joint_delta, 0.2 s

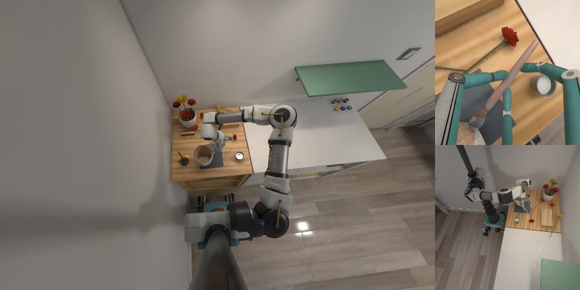R joints 114 18 -121 102 -93 83 49, 521 -100 942, 26 -38 -89, -85 -52 -2, 30, tips 0 -5 198, 25 15 199, -26 14 200. Torso joints 355. Base. Camera 69 -10 1858, 42 -3 -91, -8 -100 0

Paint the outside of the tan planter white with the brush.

R546481508502530539495498t500518492i498487498m501487498 T496 B500500500
